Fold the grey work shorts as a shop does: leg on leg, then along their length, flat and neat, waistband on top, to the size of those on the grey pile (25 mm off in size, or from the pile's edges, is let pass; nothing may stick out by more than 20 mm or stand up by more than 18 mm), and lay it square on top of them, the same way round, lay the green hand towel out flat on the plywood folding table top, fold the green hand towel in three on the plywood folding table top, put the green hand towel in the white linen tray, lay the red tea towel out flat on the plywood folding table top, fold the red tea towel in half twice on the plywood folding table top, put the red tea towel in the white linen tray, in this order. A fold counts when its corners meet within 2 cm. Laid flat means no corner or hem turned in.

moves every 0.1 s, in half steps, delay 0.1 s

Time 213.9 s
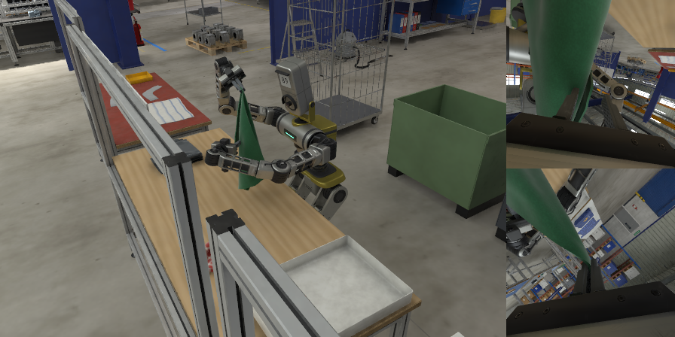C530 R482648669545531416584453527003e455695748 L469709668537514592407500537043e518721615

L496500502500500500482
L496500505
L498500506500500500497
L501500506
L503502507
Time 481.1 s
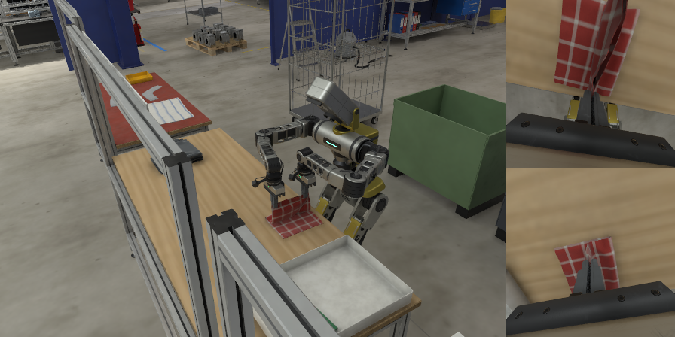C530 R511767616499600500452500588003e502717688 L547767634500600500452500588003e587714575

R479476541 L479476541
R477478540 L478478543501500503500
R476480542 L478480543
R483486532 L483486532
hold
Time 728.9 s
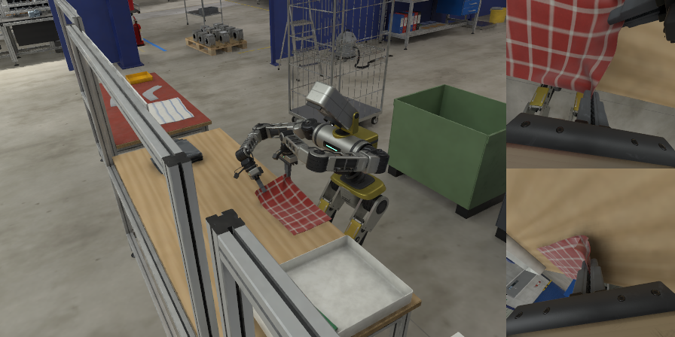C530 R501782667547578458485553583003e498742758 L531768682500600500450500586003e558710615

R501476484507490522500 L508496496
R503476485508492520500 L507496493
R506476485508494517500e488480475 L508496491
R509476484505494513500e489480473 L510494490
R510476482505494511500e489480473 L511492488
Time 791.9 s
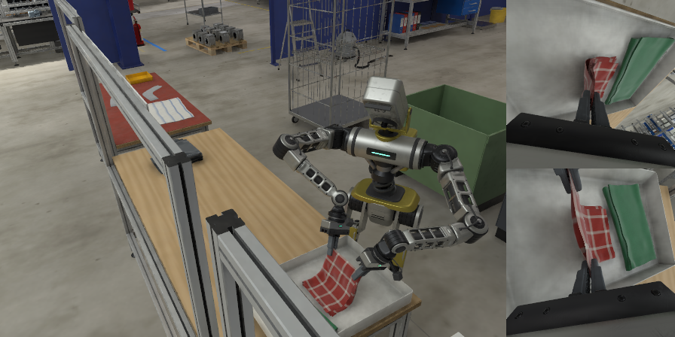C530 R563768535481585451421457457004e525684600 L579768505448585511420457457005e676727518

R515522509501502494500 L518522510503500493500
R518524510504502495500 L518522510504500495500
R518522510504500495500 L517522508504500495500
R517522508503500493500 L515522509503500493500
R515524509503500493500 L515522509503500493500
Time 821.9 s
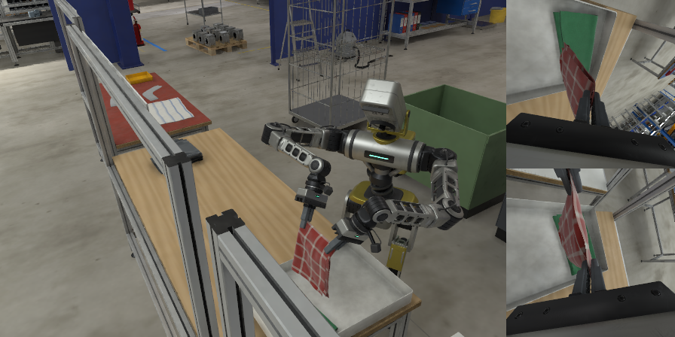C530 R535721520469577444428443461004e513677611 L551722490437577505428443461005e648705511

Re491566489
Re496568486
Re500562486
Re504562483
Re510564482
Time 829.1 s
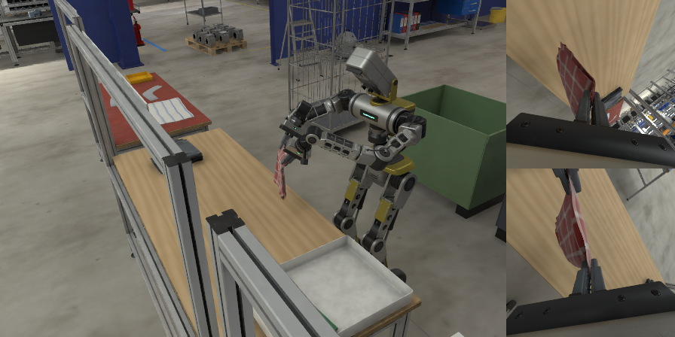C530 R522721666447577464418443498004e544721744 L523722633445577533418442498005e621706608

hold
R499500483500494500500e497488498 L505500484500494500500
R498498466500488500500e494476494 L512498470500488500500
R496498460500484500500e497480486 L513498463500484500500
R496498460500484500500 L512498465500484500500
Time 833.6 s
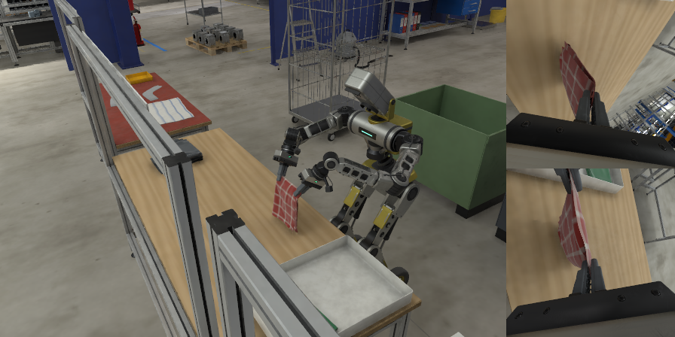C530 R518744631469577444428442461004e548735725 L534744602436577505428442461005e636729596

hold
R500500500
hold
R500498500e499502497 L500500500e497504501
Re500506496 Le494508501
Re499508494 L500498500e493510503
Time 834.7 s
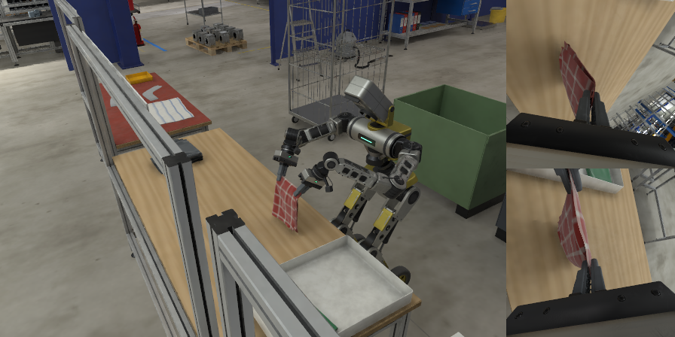C530 R518744631469577444428442461004e548738723 L535744602436577505428443461005e634734597

Re504512490 Le490516508
Re504510490 Le490516508
Re504510493 L500500500e491514506
Re504510493 Le492510505
R500502500e503508495 L500500500500498500500e494510506
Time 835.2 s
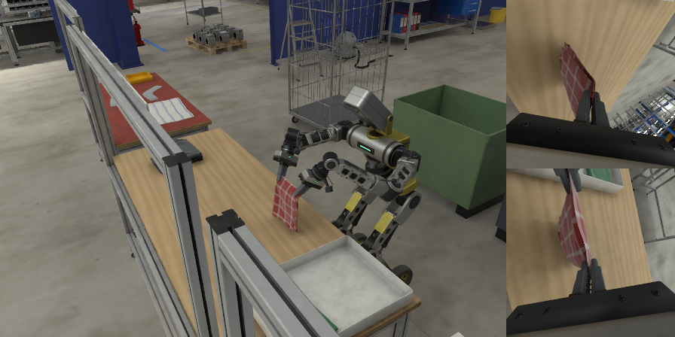C530 R518744631469577444428442461004e548742721 L534744602436577505428443462005e632738598

Re502506497 Le495508504
hold
hold
hold
hold
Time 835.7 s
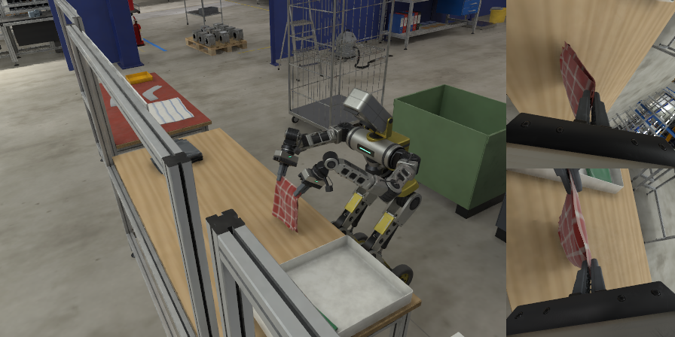C530 R518744631469577444428442461004e549743720 L535744602436577504428443461005e631739599

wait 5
E503493
E509472
E516448
E519437
E516449
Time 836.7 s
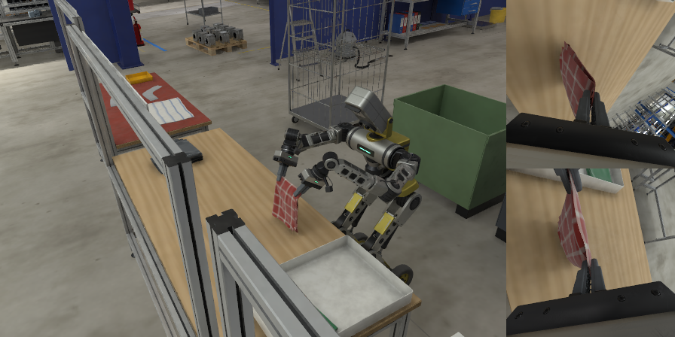C530 R518744631469577444428442461004e549743720 L534744602436577504428443461005e631740599

hold
hold
hold
hold
hold
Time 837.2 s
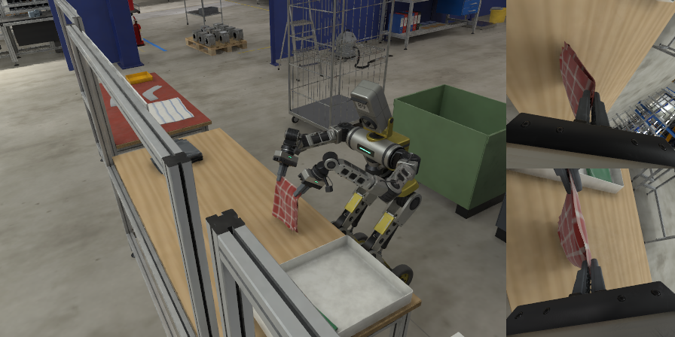C530 R518744631469577444428442461004e549743720 L534744602436577504428443461005e631740599

hold
R500502500 L500502500
R502512501 L503514500
R505522504 L504524501
R511524506 L509526504
R518520509501500498500 L517522508
R523516512 L523514512
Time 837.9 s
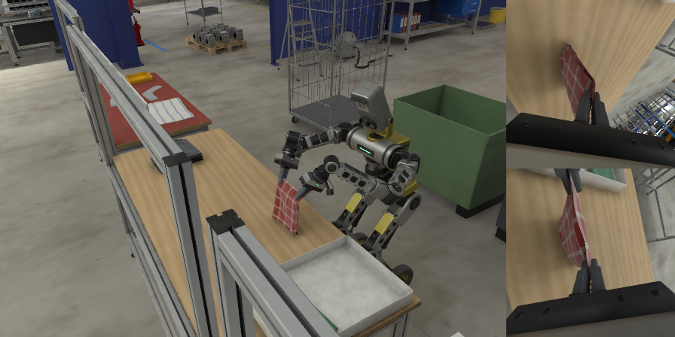C530 R520749632469577444428442461004e548746721 L536749603436577504428443461005e633743598

R525512513 L525510513
R525510513500500500500 L525510513
R525510513499500502500 L525512513499500502500
R523514512498500503500 L525514513
R523516512498500503500 L523514512499500504500
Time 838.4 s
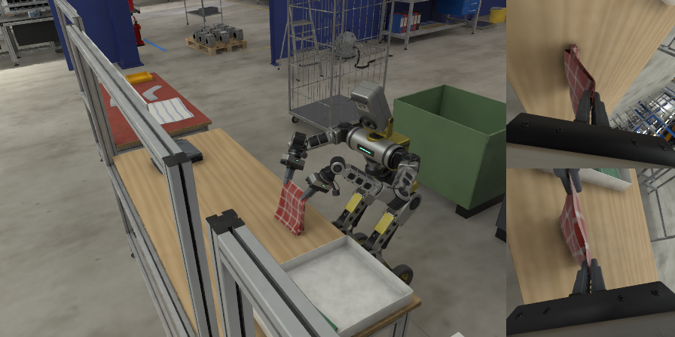C530 R527752636468576444428442461004e546751725 L543752606436576504429442461005e639746594

R520516513498500503500 L522516511499500504500
R522516511 L522518511498502503500
R522518511499500504500 L519518512498500503500
R520520510498500506500 L520518510496500505500
R519520512498500506500e500526510 L520520510498500506500
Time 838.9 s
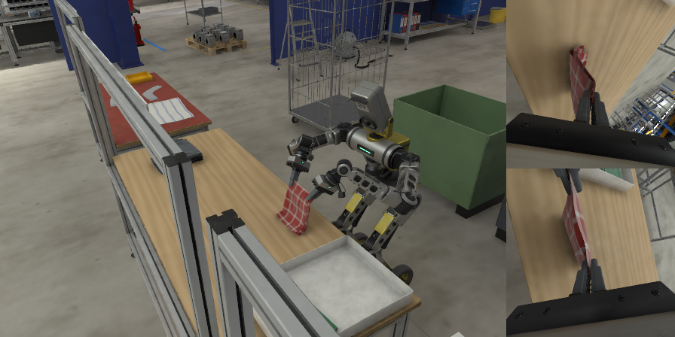C530 R533757639465574442431438463004e545756730 L549757609433574502431438463005e646751591

R517520510498500506500 L518520509498500506500
R517520510495500506500 L518520509495500506500
R518520509495500506500 L517520510495500506500
R518520509498500506500 L517522510498500506500
R516522509498500506500 L516520509498500506500
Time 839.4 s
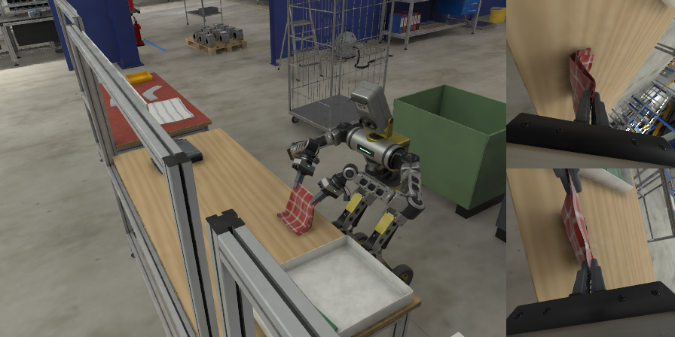C530 R538762642461569440435433465004e545763733 L554762612428570500435433465005e653755589

R516522509497500508500 L517520508497500508500
R517522508497500508500 L517522508495500506500
R518522509496500505500 L517522508496500505500
R516522509496500505500 L516524509498500506500
R516522509498500506500 L516522509497500508500
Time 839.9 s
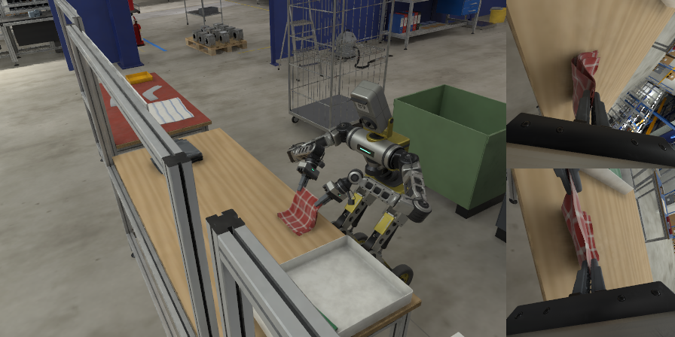C530 R543768644457565438439428468004e545768737 L559768615424565498439428467005e660759588

R516524509498500506500 L517522508495500506500
R516524509498500506500 L516524509496500505500
R514524508496500505500 L516524509498500506500
R514522508495500506500 L516524509498500506500
R517524508497500508500 L516524509496500505500
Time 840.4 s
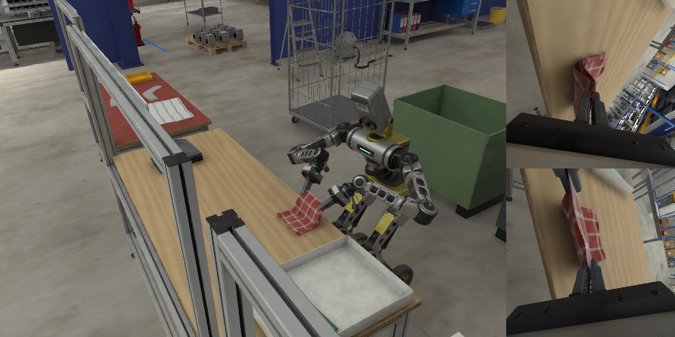C530 R547775647453561436443424470004e546773741 L563775617420560496444423470005e668762587

R516524509498500506500 L515522506496500505500
R516524509498500506500 L515522506497500508500
R514522508495500506500 L516524509497500508500
R514524508495500506500 L516524509496500505500
R516522509498500506500 L514522508496500505500
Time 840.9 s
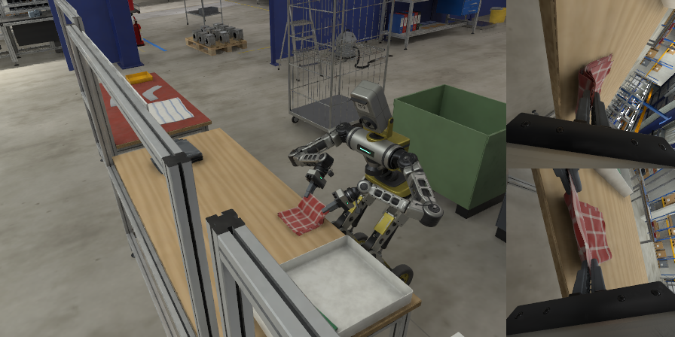C530 R551781649450556434447420472004e548778744 L567781619417556494448419472005e674765588

R517522508498500506500 L515522506497500508500
R518522506497500508500e486474512 L517524508497500508500
R517522508497500508500e463414510 L516524509495500506500
R517522508495498506500e460374497 L516522509497500508500
R517524508495498506500e472354477 L514522508497500508500
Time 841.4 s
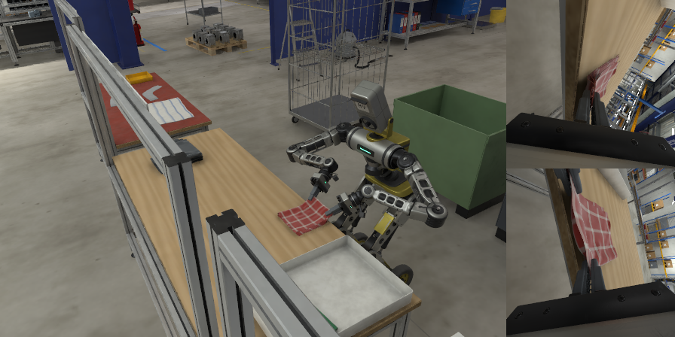C530 R556787651446549432454415475004e545772746 L572788622414550492453415475005e680768589

R516524509496500505500e491338451 L514522508496500509500
R513524510498502506500e516332428 L514522508494500508500
R501516508e523386445 L509514504496500505500
R495506506502502501500e514456481
hold
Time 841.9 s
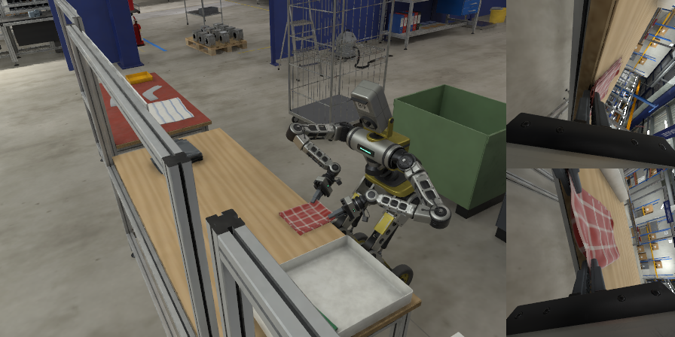C530 R559792653443544430459412478004e544733735 L575792623411544491459412478005e685771591

hold
L500500500
hold
R503504500500500500526e503494492 L502504501500500500525
R504510501e512476477 L505510504e509524512
R508514503500500500540e517468470 L508514503501500498534e514538518
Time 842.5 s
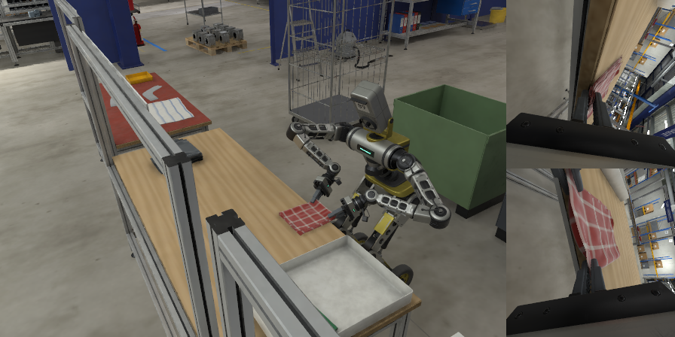C530 R559792653443544431458412478004e545731734 L575793623411544491459412478010e686771591

R509510504501500498530e512482481 L511514506502498497500
R508508506 L509508504
R505504504501500498500 L505502504501500498500
hold
hold
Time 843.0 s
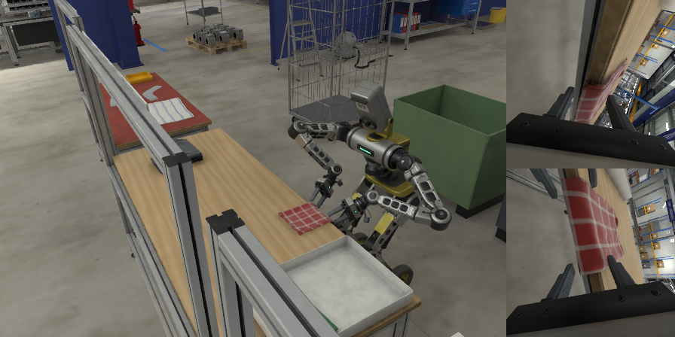C530 R561795654444545431458412477060e547728730 L577795625412546491457413477060e688776593

hold
hold
B493500500
B480500500
B469500501
B469500501
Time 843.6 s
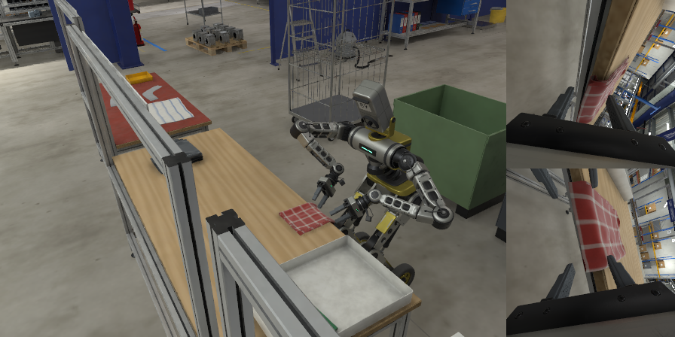C530 R566795657444546431457413477060e550728731 L582795627412546491457413477060e691776595

B481500500
hold
hold
hold
hold
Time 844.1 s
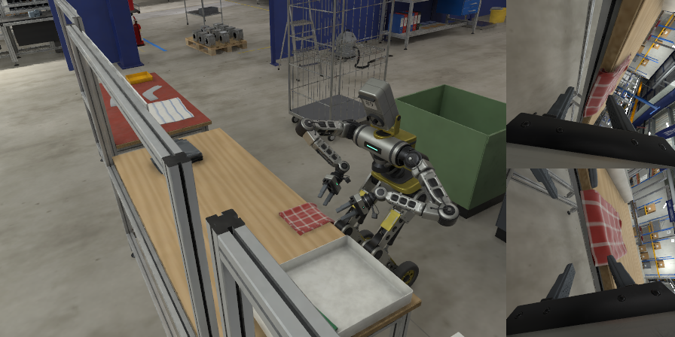C530 R572795660444545431457412477060e558728736 L588795631412546491457413477060e699776600

L500500500
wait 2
L507500480500504503495
L513502462501506506490
L515504456500508507500
L513506455501510508494
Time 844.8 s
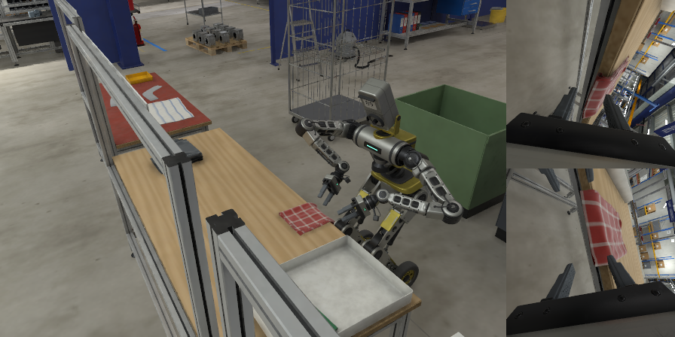C530 R572795660444545431457412477060e558728736 L589795627410544493459412477050e703772599

L512506454501510508500e536468505
L511508456500510507495e531478505
L508510456500510510500e524482505
L505510456499510512497e518492506
L503514460496512515500
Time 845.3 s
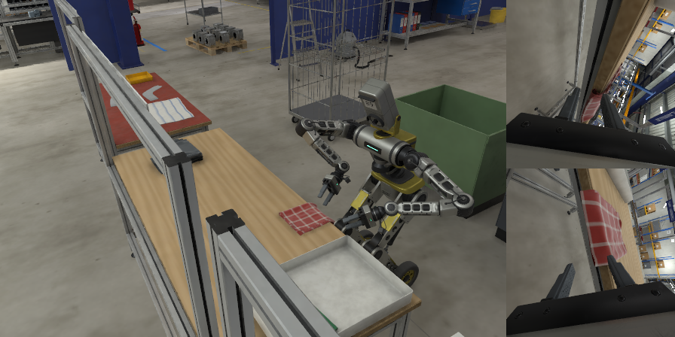C530 R572795660444545431457412477060e558728736 L592797615407536502464409481039e713763600

L501520461494512518497
L499522462494512518500
L496524465496514519497e487516498
L493526465496514519500e478518496
L493526470495510516500e475522496
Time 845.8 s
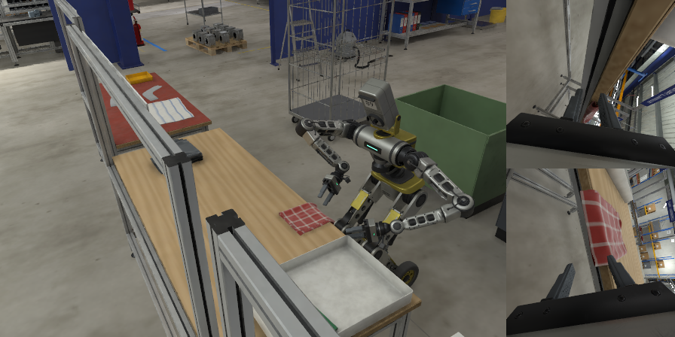C530 R572795660444545431457412477060e558728736 L592802605403523511476404488030e713766601

L495518484496506509500
hold
L500500500500500500500
hold
R500500500502500501500
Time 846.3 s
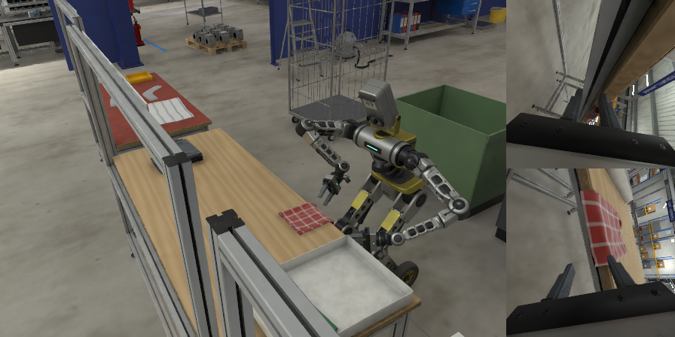C530 R572795660444545431457412477060e558728736 L591807600402514517485401492030e710769600

R501500498509494512500
R502498497516488522497
R502498497520488527500
R502500497520488527500
R504500498520488527500
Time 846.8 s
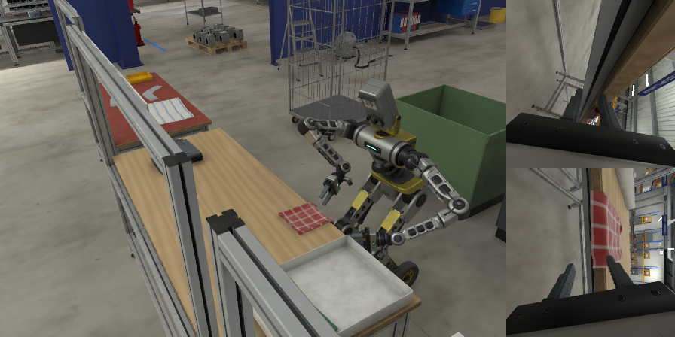C530 R572795660442544432475410463057e560724732 L591807600402514517485401492030e710769600

R502500497520488527500e524474471
R504500495520486527500
R504498495521486526500
R504498495521488526500
R503500492520488527497
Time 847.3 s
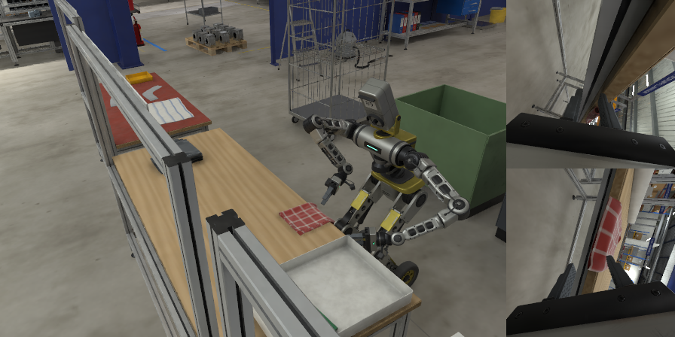C530 R573795659440542432503417445057e567718725 L591807600402514517485401492030e710769600

R505500494520488527500
R505498494518488526500
R505500494518486526500
R503500492520486527500e535482473
R503500492520488527500e535484473
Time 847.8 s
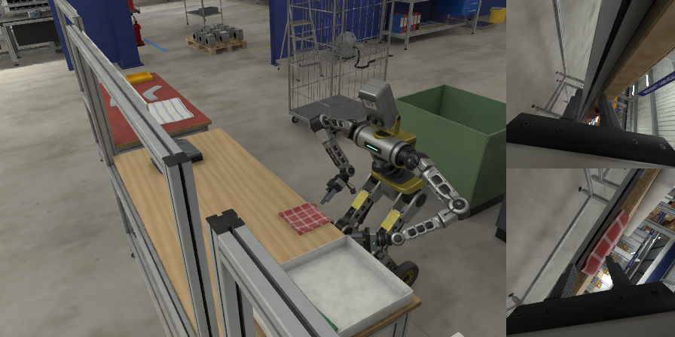C530 R574795657437538432531432433054e574714718 L591807600402514517485402492030e710769600

R505500494521488526497e520496483
R505500494521488526500e504506491
R506500492520488527500e500510493
R504500491520486527500e499512494
R504500491520486527500e499510494
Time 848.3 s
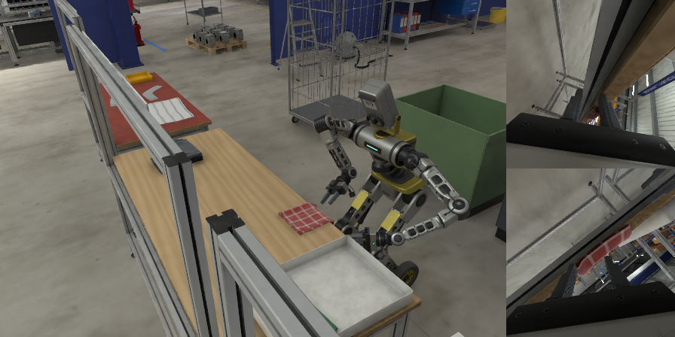C530 R575795655436535432554458427051e579714713 L591807600402514517485402492030e710769601

R504500491518488526500e496510495 L500498500
R506500492518488526500e499512494
R504500491521490526500e500510493
R504500491522492524500e503508492
R504500495514494515500e501506496
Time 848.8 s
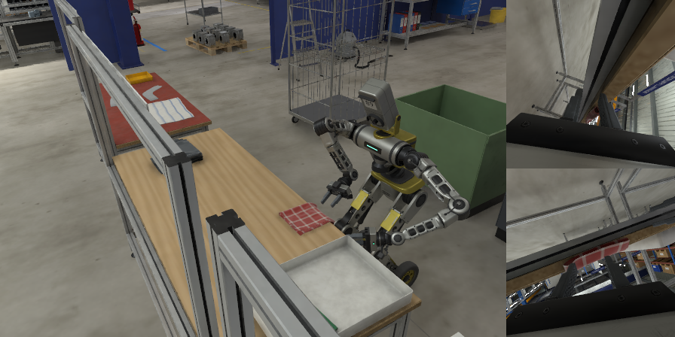C530 R577795652435532431569488429051e579716712 L591806600402514517485401492030e710769600

hold
hold
hold
R502500494509498512497e501508496
R504502491518494523497e504508491
R506502489522492527500e504512491
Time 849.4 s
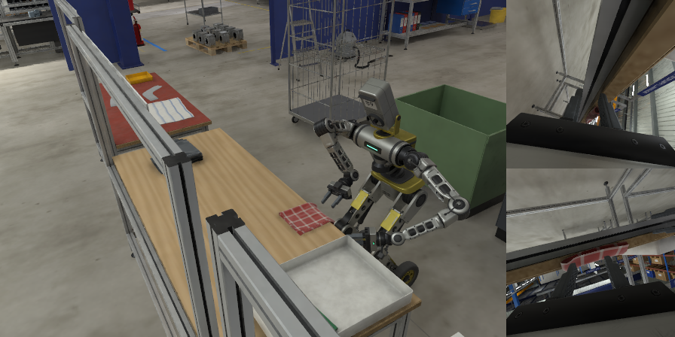C530 R577795651434532432572498430048e579718711 L591806600402514517485402492030e710769601

R505502486522492527500e502512491
R506502485522492527500e503514490
R506502485522492527500e507514488
R506502485522492527500e502514491
R506502485522492527500e503516490
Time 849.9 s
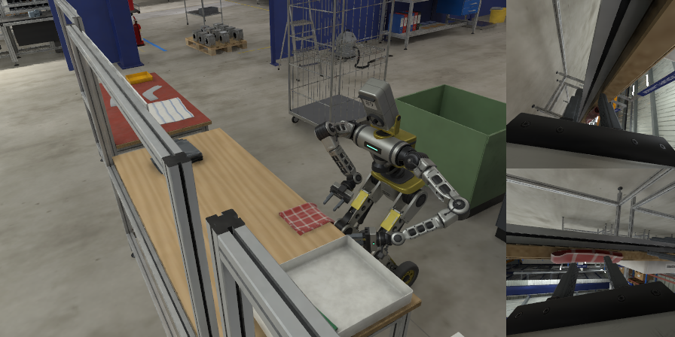C530 R579795648432529433573531439048e580721708 L591806600402514517485401492030e710769600

R506502485522492527500e506516489
R506502482522492527500e504516491
R506504482524492525500e504516491
R506502482522492527500e504516491
R508502483522492527500e504518491
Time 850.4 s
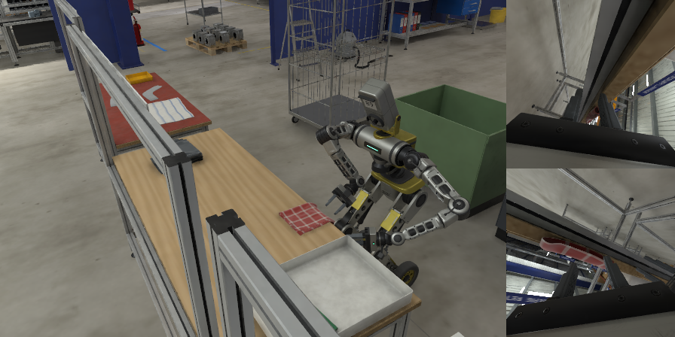C530 R580796643430526434565561455048e581726705 L591806600402514517485402492030e710769600

R505502484521492526497e504516491
R503502482521492526500e503514492
R505504484522492527500e507516490
R505502484522492527500e506516492
R505500484522492527500e501514496
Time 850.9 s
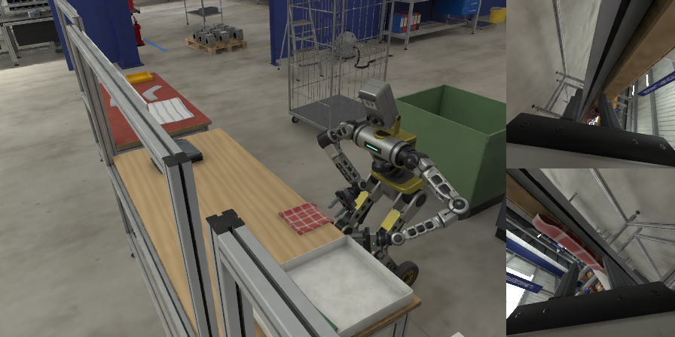C530 R582797638429522434549583475045e582730702 L591807600402514517485402492030e710769600

R504502485522492527500e501516496
R504502485522492527500e501516496
R502502484522494527500e501516496
R500500483521494526500e504510495
R498500479517494520500e498514499
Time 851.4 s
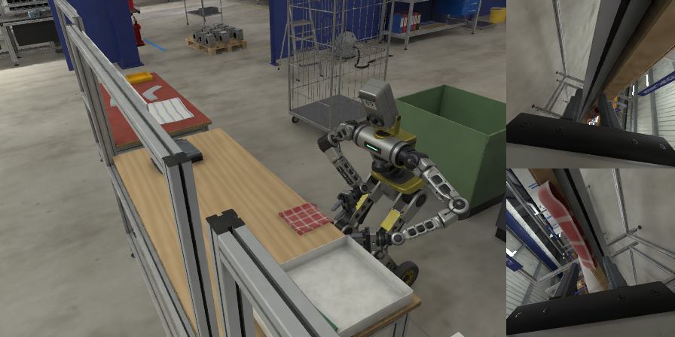C530 R583797634428518433526596498045e583735701 L591806600402514517485401492030e710769600

R491498471512494514500e494518501
R479496464e492510504
R473494462502500501500e496504502
R482496477
R496498492
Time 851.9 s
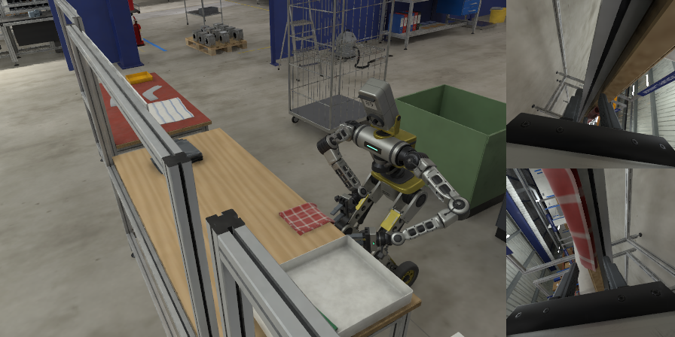C530 R579796625428517432515599508045e582738701 L591806600402514517485402492030e710769600

hold
hold
R497496500500498500500
R496492499
R497490500
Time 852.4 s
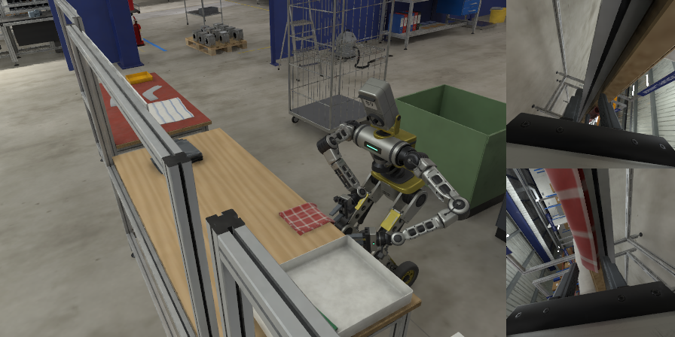C530 R578795624429517432515599508045e582737701 L591806600402514517485401492030e710769600

R500492500
R497492500
R497490500
R500488500
R500490500500500500496
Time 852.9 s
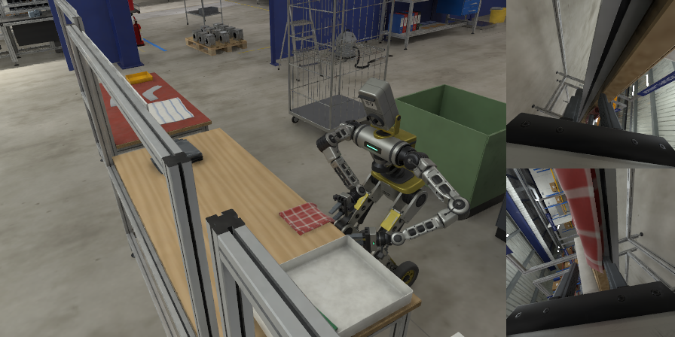C530 R577793624429517432515598508045e581735702 L591806600402514517485401492030e710769600

R500490500
R503490500500500500497
R504490501
R502490501
R502490501
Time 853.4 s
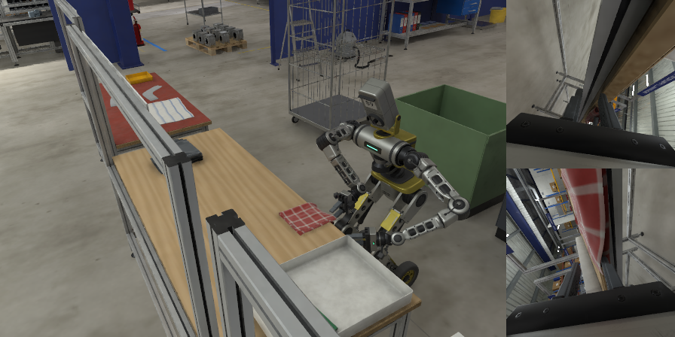C530 R578790624429517432515598508038e581733702 L591806600402514517485401492030e710769600

R502492501
hold
R500498500500500500497
hold
hold
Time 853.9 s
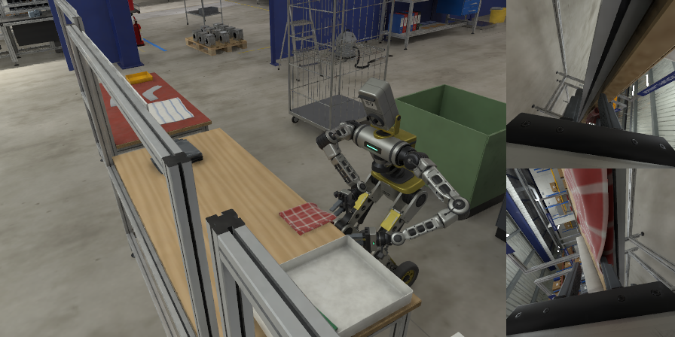C530 R578789625429517432515598508035e581732703 L591806600402514517485401492030e710769600

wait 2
R498500499500500500495
R497498498500502500487
R494500498
R497504498500500500492
R498506499
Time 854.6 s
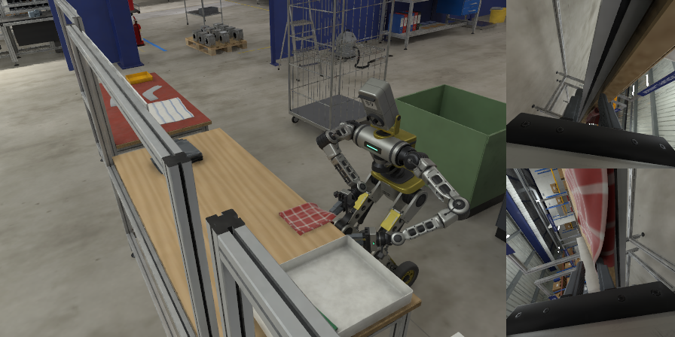C530 R577788624428517432515598508022e581732703 L591806600402514517485401492030e710769600

R500508500500500500495
R502508501
R502508501500500500492
R502506501
R500506500
